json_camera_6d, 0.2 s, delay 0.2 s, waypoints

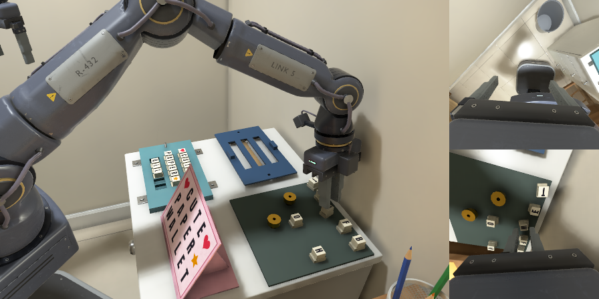R 213 98 647, 10 89 45, 82 -33 47, 23. L -530 -238 803, 0 82 58, 89 26 -37, 110. Base. Camera 1226, -1 -82 -58
{"right": {"position": [0.213, 0.098, 0.647], "rotation": [-0.569, -0.318, 0.758, 0.816, -0.330, 0.475], "gripper": 0.023}, "left": {"position": [-0.530, -0.238, 0.803], "rotation": [0.456, -0.515, 0.726, 0.890, 0.262, -0.374], "gripper": 0.110}, "base": [0.000, 0.000, 0.000]}

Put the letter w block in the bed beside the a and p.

{"right": {"position": [0.212, 0.105, 0.652], "rotation": [-0.569, -0.326, 0.755, 0.816, -0.334, 0.471], "gripper": 0.023}, "left": {"position": [-0.530, -0.238, 0.803], "rotation": [0.456, -0.516, 0.725, 0.890, 0.261, -0.374], "gripper": 0.110}, "base": [0.000, 0.000, 0.001]}
